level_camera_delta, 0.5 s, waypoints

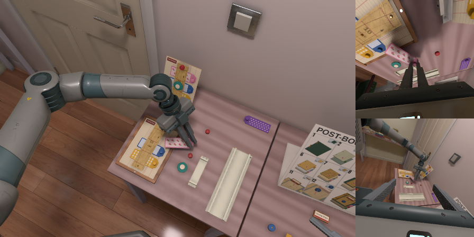R 249 619 5, -57 38 73, 69 -26 67, 128. L 52 901 355, 40 84 -36, 70 -3 71, 13. Base. Camera 1735, 0 89 45, 100 0 0

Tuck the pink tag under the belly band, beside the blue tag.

R500500500500500500500 L489505479500546499496 B500500500
